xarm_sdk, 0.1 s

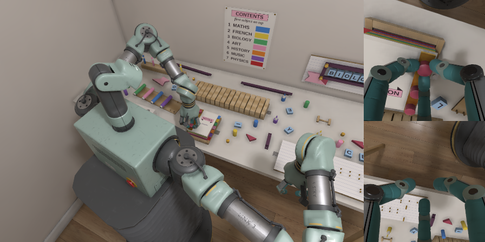R 236 -488 214, -1 0 -100, 11 99 0, 30, tips 0 -23 146, 20 12 147, -20 11 146. L 367 26 70, 0 0 -100, -82 57 0, 16, tips 0 17 146, 14 -8 147, -13 -8 146. Base. Camera -193 -453 996, 46 44 -77, 59 -80 -10
right.set_servo_cartesian([235.8, -487.6, 213.6, 180.0, -0.4, 173.6])
right.set_gripper_position(177)
right.move_thumb(0.0, -22.8, 146.2)
right.move_index(20.0, 11.5, 146.8)
right.move_middle(-19.6, 11.2, 146.3)
left.set_servo_cartesian([367.5, 25.6, 70.3, -179.8, 0.0, -124.8])
left.set_gripper_position(98)
left.move_thumb(0.0, 16.7, 146.0)
left.move_index(13.9, -8.1, 146.6)
left.move_middle(-13.4, -8.1, 145.9)
base.move(0.0, 0.0, 0.0)

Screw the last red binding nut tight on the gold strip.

right.set_servo_cartesian([235.6, -487.7, 213.6, 180.0, -0.4, 173.6])
right.move_thumb(0.0, -22.9, 146.1)
right.move_index(19.8, 11.5, 146.8)
right.move_middle(-19.8, 11.2, 146.2)
left.set_servo_cartesian([367.5, 24.8, 70.4, -179.9, 0.0, -129.3])
left.set_gripper_position(8)
left.move_thumb(0.0, 2.3, 138.5)
left.move_index(-2.5, 5.6, 135.8)
left.move_middle(5.1, 0.6, 135.5)
base.move(0.0, 0.1, 0.0)
